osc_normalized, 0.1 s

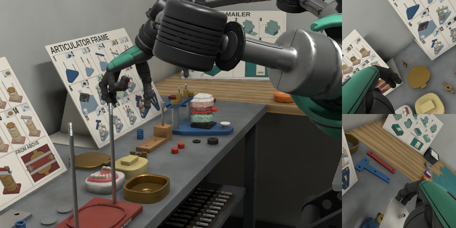R 539 -317 162, 1 -1 -100, -1 -100 1, 55, tips 14 10 124, 23 81 125, 6 81 125, -10 42 56, -22 42 51. L 524 114 174, 0 0 -100, -100 1 0, 73, tips 15 -3 125, 24 -91 126, 6 -91 125, -10 -40 66, -22 -39 60. Base. Camera -30 1198 479, 37 -89 -27, -92 -38 -1

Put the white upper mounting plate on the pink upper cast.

[-0.081, 0.089, -0.042, 0.000, 0.000, 0.000, 0.15, 0.000, 0.000, 0.000, 0.000, 0.000, 0.000, 0.000, 0.000, 0.000, 0.000, 0.000, 0.000, 0.000, 0.000, 0.000, 0.000, 0.000, 0.000, 0.000, 0.000, 0.000, -0.53, 0.000, 0.000, 0.000, 0.000, 0.000, 0.000, 0.000, 0.000, 0.000, 0.000, 0.000, 0.000, 0.000, 0.000, 0.000, 0.000, 0.000, 0.000]
